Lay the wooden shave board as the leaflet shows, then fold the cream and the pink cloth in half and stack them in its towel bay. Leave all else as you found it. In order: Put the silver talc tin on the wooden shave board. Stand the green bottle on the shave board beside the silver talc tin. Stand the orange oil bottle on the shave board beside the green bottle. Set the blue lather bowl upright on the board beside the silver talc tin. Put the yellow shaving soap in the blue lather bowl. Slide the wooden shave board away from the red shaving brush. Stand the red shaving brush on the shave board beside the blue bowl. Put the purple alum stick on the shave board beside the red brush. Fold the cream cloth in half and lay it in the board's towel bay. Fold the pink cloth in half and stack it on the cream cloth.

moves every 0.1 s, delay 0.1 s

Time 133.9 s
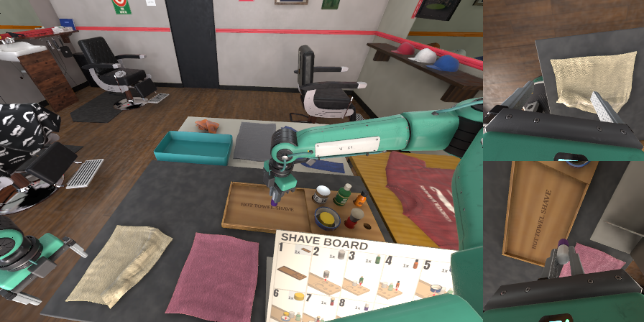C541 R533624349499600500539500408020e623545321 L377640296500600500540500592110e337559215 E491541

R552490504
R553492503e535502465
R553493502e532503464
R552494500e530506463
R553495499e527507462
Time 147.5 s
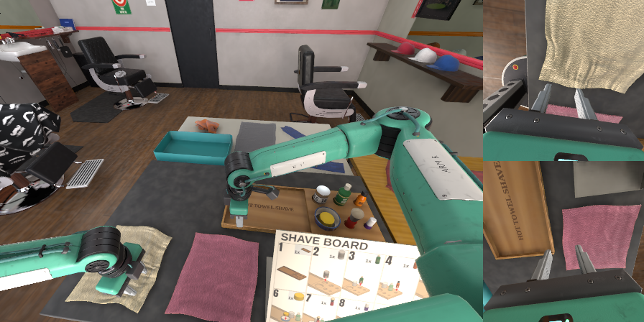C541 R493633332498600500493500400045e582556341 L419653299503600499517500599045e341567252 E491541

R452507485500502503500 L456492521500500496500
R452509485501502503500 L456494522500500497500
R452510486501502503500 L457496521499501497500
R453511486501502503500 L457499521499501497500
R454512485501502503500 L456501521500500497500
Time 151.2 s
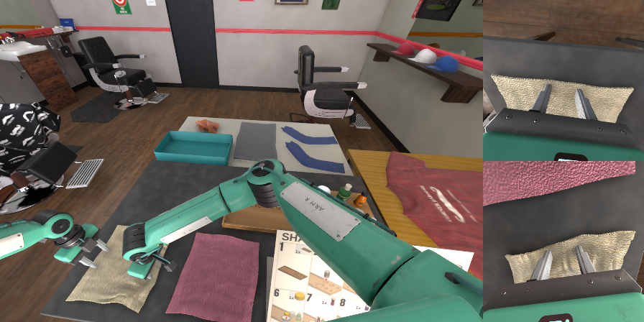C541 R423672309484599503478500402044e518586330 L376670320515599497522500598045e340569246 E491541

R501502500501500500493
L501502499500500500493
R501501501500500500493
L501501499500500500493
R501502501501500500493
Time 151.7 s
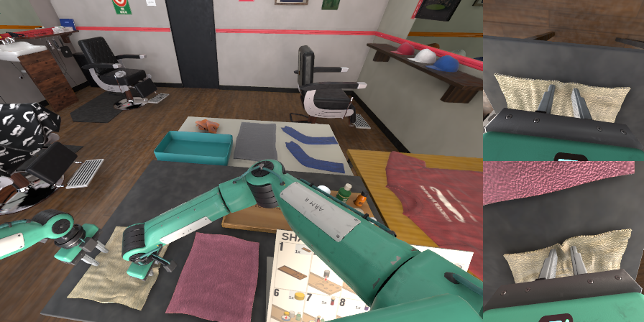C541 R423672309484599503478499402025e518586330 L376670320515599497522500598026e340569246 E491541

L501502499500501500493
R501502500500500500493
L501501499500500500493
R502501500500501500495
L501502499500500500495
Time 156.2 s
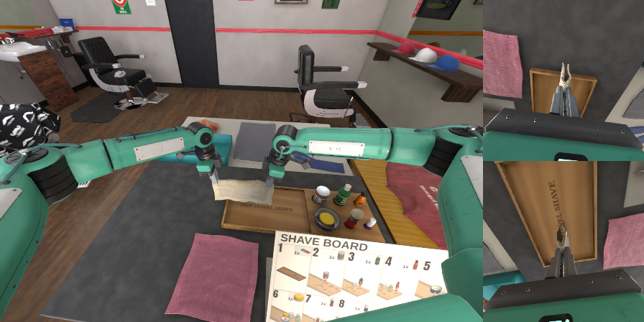C541 R530634372485599503485500401004e619559324 L480634380515599497516500599004e406566319 E491541

R539500524 L539500522501498500500e552505514
R538500523501499500500 L539501522e554503511
R535501521e508500494 L535502520
R530502518500499500500 L529502517
R520501513 L520502512
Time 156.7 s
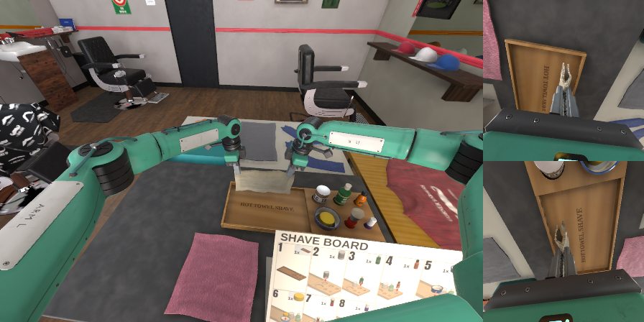C541 R551634385484599503486501401004e625558319 L501633392515599498514500599004e432567323 E491541

R512502507 L512503507500499500500
R506501502 L505502502
R501500500
R499499499
hold
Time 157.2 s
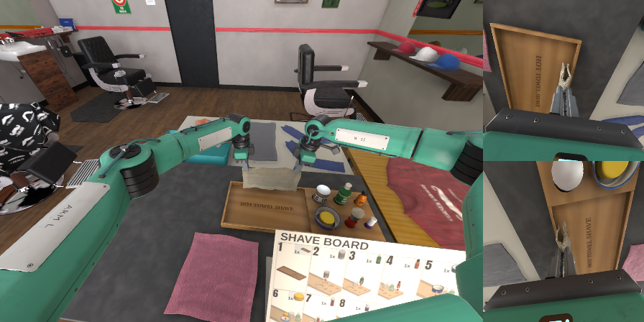C541 R556635388484599503487500401004e626559318 L506635395515599498514500599004e439568323 E491541

hold
hold
R498498498
L498498498
hold
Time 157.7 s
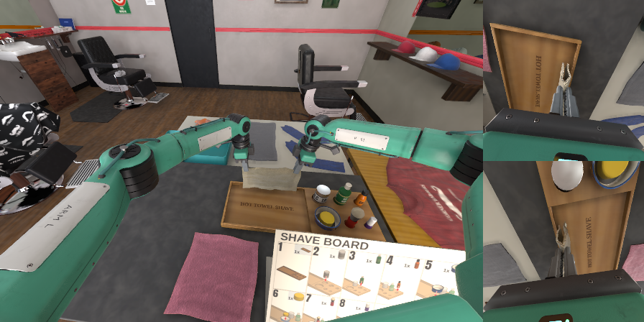C541 R556635388484599503486500401004e626559318 L506635395515599498514500599004e439568323 E491541

hold
L499499498
hold
hold
hold
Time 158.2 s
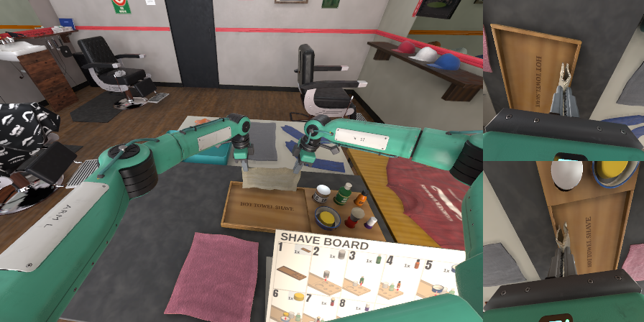C541 R556635388484599503487500401004e626559318 L506635395515599498514500599004e438568323 E491541

hold
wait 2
R499505495500499500500 L499503495501498500500
R498511492500498500500 L498508490
R498515488501498500500 L497512486501498500500
R498517485502498499500 L497515483503498499500e484506499
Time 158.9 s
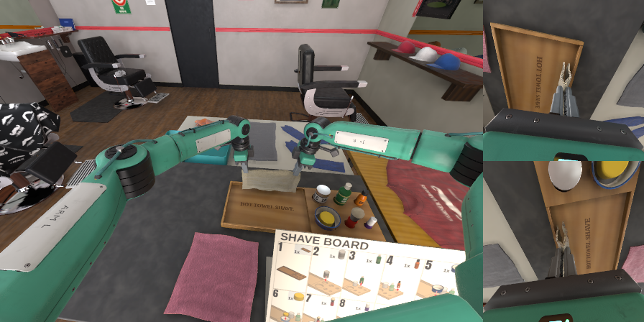C541 R555638386484599503488501401004e627561317 L505637392515599499512499599004e434569323 E491541

R497519482504499499500 L497517480505499499500e479505498
R497518480506499499500 L497518479506500499500e480505498
R497519479507499500500 L497518478506500499500
R497517480507500500500 L497517479506499499500
R498518479507500499500 L497518479506500499500
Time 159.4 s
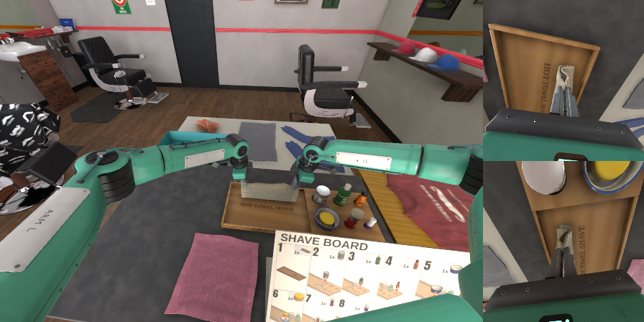C541 R554650376485598512490510401004e631565313 L504649382517598509511489599004e421573322 E491541

R497518479507500499500 L498517479507500499500
R497517480507500499500 L497518479507500499500
R498517480506500499500 L497517479506500499500
R497517480506500500500 L497517479506500499500
R497516481507500500500 L497516480507500500500e492505497
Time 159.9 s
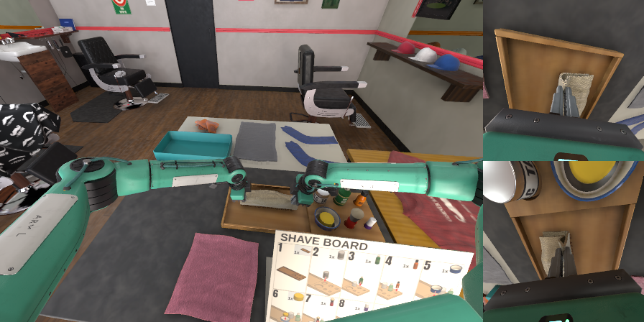C541 R553661366487596524490522403004e635569309 L503659371518596521510477597004e413576320 E491541

R498513482507500499500 L498513482506500500500e495504498
R498509484506500499500 L498509484505500499500e495504498
R498507486505500499500 L498507486505500499500e493509496
R498505488504500499500 L498505488505500500500e493512495
R499502493503500500500 L499502492503500500500
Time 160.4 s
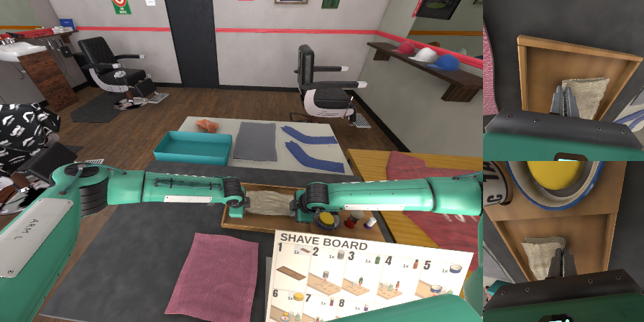C541 R552667357488593534490533406004e636573306 L502666363519593531510467594004e409580318 E491541

R499500497501500500530 L499500497501500500530
hold
L499500499
hold
R499498499 L499498498
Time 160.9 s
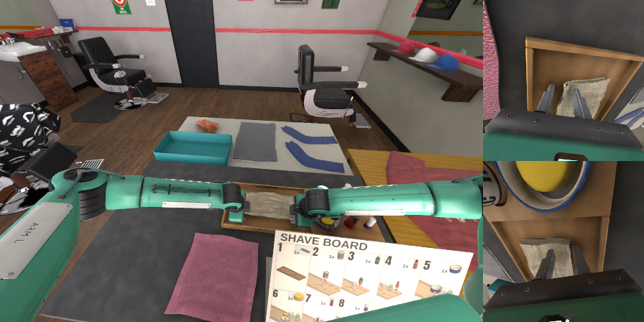C541 R552668356488593535490534406034e636574306 L502666362519593532510465593034e409580317 E491541

R499493497 L499493497e495506497
R499487494 L499488495e492511495
R499483493 L499484494e491511494
R499481494 L499480494499500500500e493508495
R499482495496500501500 L499481495495500500500e498501499
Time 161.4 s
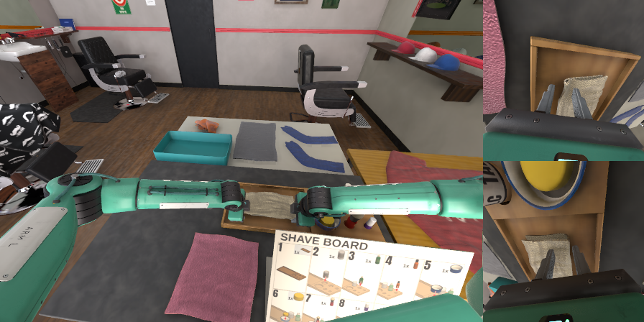C541 R552662354488593535490534407034e638571304 L502661360519593532510466593034e405584315 E491541

R499484496490500501500 L499483497491500501500
R500481498487500501500 L499481499488500502500
R499478498485500501500 L499479499485500501500
R499478498485500501500 L500478499485500501500
R499481498487500501500 L499480499487500501500
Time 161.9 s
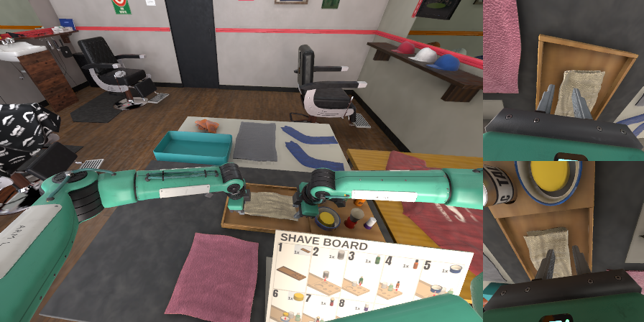C541 R552651353486598515489513401034e638565305 L501650359517598511511487599034e407579317 E491541

R499486498490500501500 L500486498491500501500
R499490499493500501500 L500491499494500501500
R499495499 L499495499
hold
hold
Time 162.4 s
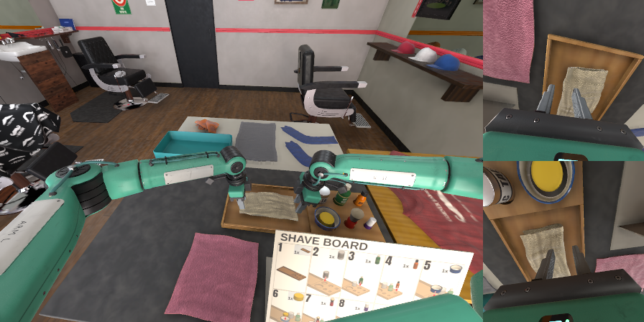C541 R552646353484599501489500401034e637564306 L502645359515599499511500599034e410578318 E491541

hold
hold
hold
L499500500
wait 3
Re496492505
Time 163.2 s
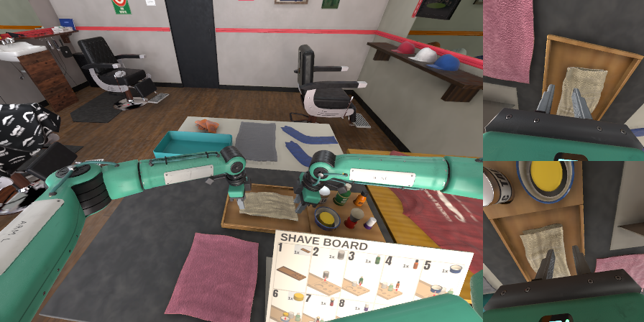C541 R552646353484599501489500401034e637564306 L501645359515599499511499599034e410578318 E491541

Re495483507 Le501496501
Re494479508 Le501496501
Re493478508 Le503500501
R499499498e492479508
Re490477509
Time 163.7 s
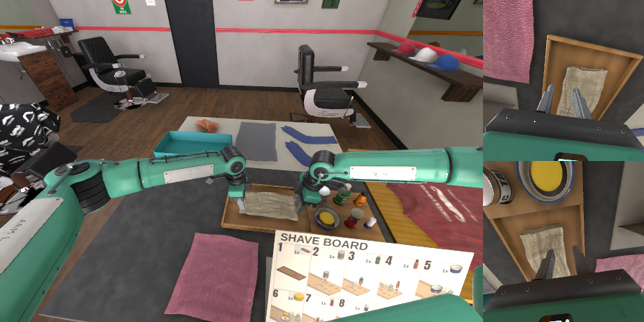C541 R552646353484599502489500401034e635553310 L502645359515599499511499599034e410577319 E491541

Re489476509
Re486475510
Re486475509
Re489482507
hold
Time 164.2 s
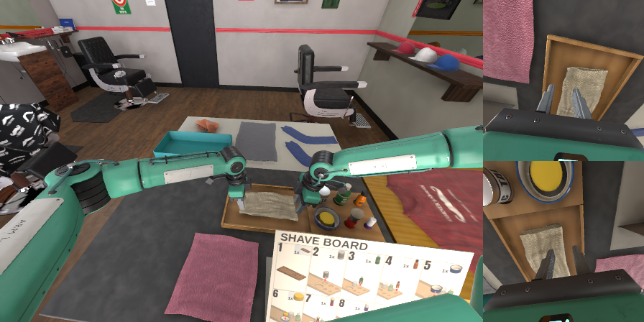C541 R552646353485599502490500401034e629539314 L502645359515599499511499599034e410577319 E491541

hold
hold
hold
hold
B496497502
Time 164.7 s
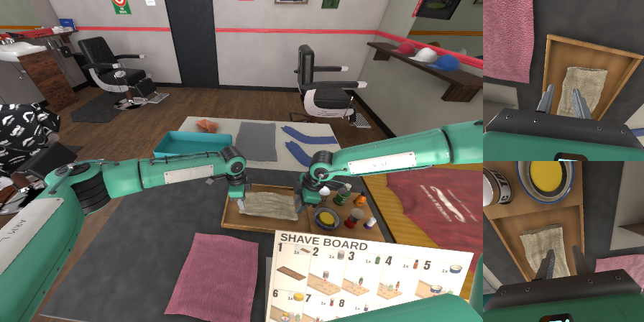C541 R552646353485599502490500401034e629540314 L502645359515599499511499599034e410577319 E491541

B486489505
B477482509
B475481510
B482486506
hold
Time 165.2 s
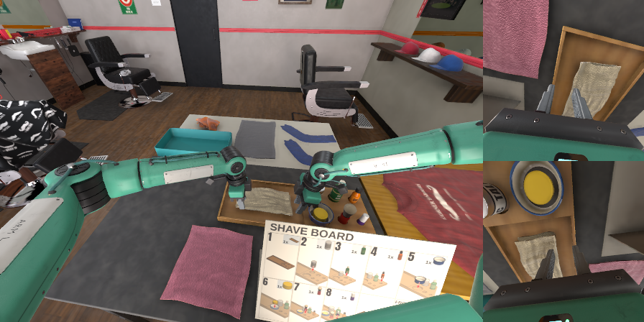C540 R551646354484599502490501401034e628540315 L501644359515599500511499599034e409577320 E490541

hold
hold
hold
R503497495
hold
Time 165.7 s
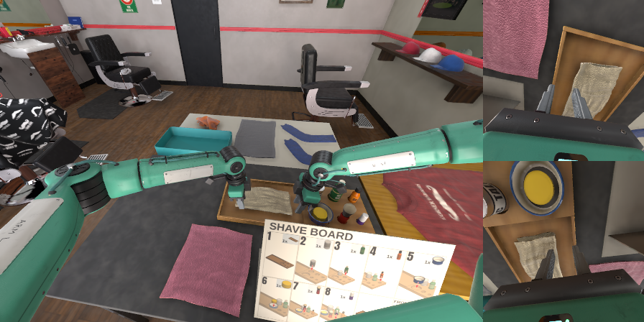C541 R552646353485599502490500401034e629540313 L502645359516599499511499599034e410577318 E491541

hold
hold
hold
hold
R493496498500503500511e498505503 L494497503500503500511
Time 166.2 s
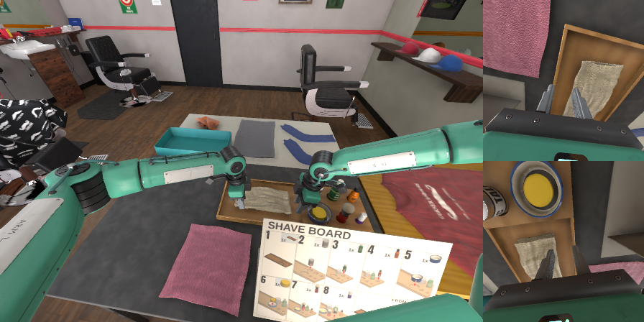C541 R552646353485599502490500401034e629540313 L502645359515599499511499599034e410577318 E491541

R484494499500507500500e495511507 L486496510500506500500
R472492501500511500500e491516512 L474494519500510500500
R461490501500515500500e485518517 L465493526500515500500
R455489500501517500500e476511522 L461491529500517499500
R452489499501518500500e464500527 L461489529500518499500
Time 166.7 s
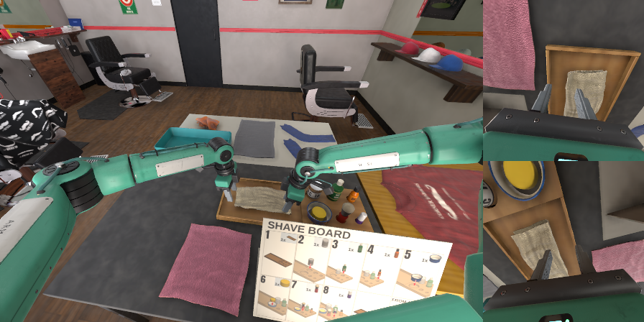C541 R535642354485599505467500406045e622546321 L487642371515599495533500594045e405575317 E491541

R451490497500519500500 L463489527500519500500
R452491495500519500500 L466492524500519500500
R454493492501519500500 L470493520501519500500
R456494489501519500500 L474495515501519501500
R457496485500519500500e457497518 L478497510501519501500
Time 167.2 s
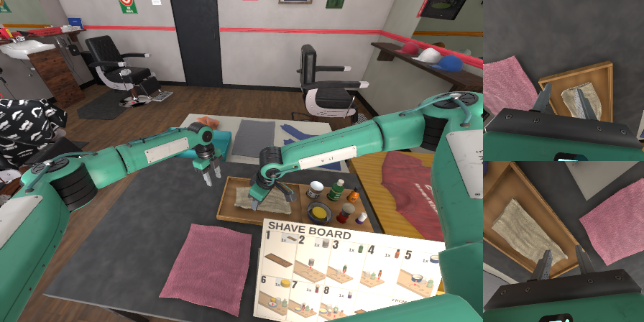C541 R509638350488599510435500424045e600544334 L470638384512599490564500576045e404573317 E491541

R460499482500519500500 L482498505500519500500
R462501478501519500500 L486500499500519500500
R465503475501519500500 L491503494500519500500e500500499
R468505471501519501500 L496505488500519500500e498499499
R471507467501519501500 L500506483500519500500
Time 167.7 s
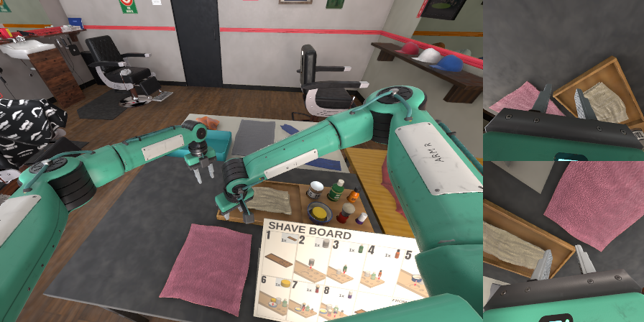C541 R488639338493599514412500452045e577545341 L463639383508599486588500548045e403572317 E491541

R474509463500519500500 L504508477500518500500
R476510460500519500500 L507510472500518500500
R478513457500519500500e458516502 L510513466500519500500
R480515456501519501500e458516500 L513514462500519500500
R483516454501519501500 L516515458500519500500
